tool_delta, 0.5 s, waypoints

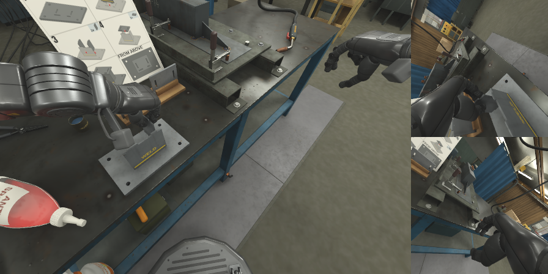R 338 256 372, 8 94 33, -36 -28 89, 36, tips 15 21 124, 24 72 125, 6 72 125, -10 40 66, -21 39 59. L -146 352 291, -19 96 19, -70 0 -71, 0, tips 15 -38 124, 23 -53 125, 6 -52 125, -10 -43 56, -22 -42 51. Base. Head -8 42. Camera 450, 2 82 57, 100 -2 0

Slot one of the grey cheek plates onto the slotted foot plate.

R500499499500500500501t500501500i500500500m500499499r500500500l500500500 L505500501500500500501t501487495i499506498m499507496r500500500l500500500 B500500500 E500498
